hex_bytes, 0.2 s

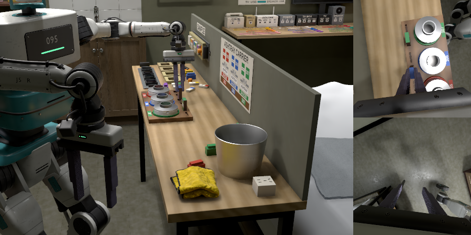R -176 478 753, 0 100 0, -93 0 37, 70. L 12 532 1705, 3 98 -17, -99 0 -16, 13. Base. Camera 606, 0 36 93, 100 0 0

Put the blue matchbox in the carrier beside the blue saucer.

80080080080080080073F7F180282C800800800EB7800800800
